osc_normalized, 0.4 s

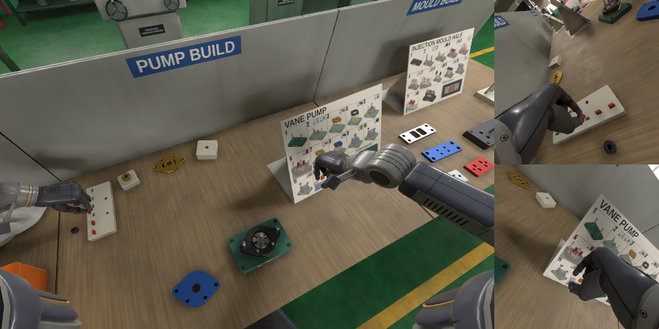R 462 -221 152, 0 0 -100, 92 39 0, 5, tips 15 32 124, 16 62 126, 6 43 74, -10 41 66, -21 39 60. L 415 514 56, 4 -8 -100, -49 87 -10, 0, tips 15 -37 124, 17 -53 126, 6 -44 63, -10 -41 57, -22 -41 51. Base. Head 0 53. Camera 107 1 706, 60 0 -80, 0 -100 0

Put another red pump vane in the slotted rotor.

[0.000, 0.000, 0.000, 0.000, 0.000, 0.000, 0.89, 0.000, 0.000, 0.000, 0.000, 0.000, 0.000, 0.000, 0.000, 0.000, 0.000, 0.000, 0.000, 0.000, 0.000, 0.000, -0.025, -0.188, 0.029, -0.001, 0.002, 0.040, 1.00, 0.000, 0.000, 0.000, 0.000, 0.000, 0.000, 0.000, 0.000, 0.000, 0.000, 0.000, 0.000, 0.000, 0.000, 0.000, 0.000, 0.000, 0.000, 0.000, 0.000]
